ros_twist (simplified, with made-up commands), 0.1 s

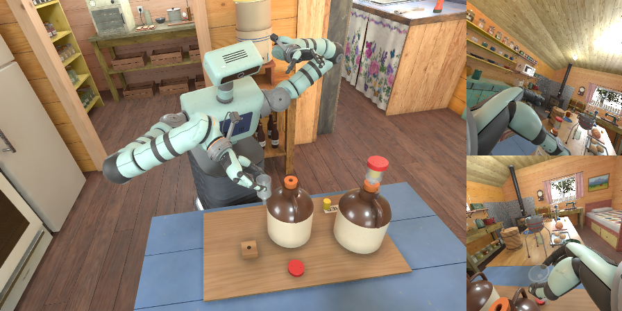R 655 -117 258, 42 71 -57, 86 -51 0, 20, tips 12 16 104, 12 60 105, 5 37 54. L 398 177 395, 73 -64 -25, -69 -66 -29, 81, tips 13 10 103, 18 -89 104, 3 -89 105. Camera 1067 -333 693, -75 27 -60, 41 91 -10

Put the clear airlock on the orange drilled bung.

right_twist: {linear: {x: -0.013, y: 0.143, z: 0.161}, angular: {x: -0.01, y: -0.01, z: -0.27}}
right_gripper: {position: 0.004}
right_thumb: {thumb_x: 0.000, thumb_y: 0.000, thumb_z: 0.000}
right_index: {index_x: 0.000, index_y: 0.000, index_z: 0.000}
right_middle: {middle_x: 0.000, middle_y: 0.000, middle_z: 0.000}
left_twist: {linear: {x: 0.000, y: 0.000, z: 0.000}, angular: {x: 0.00, y: 0.00, z: 0.00}}
left_gripper: {position: 0.081}
left_thumb: {thumb_x: 0.000, thumb_y: 0.000, thumb_z: 0.000}
left_index: {index_x: 0.000, index_y: 0.000, index_z: 0.000}
left_middle: {middle_x: 0.000, middle_y: 0.000, middle_z: 0.000}
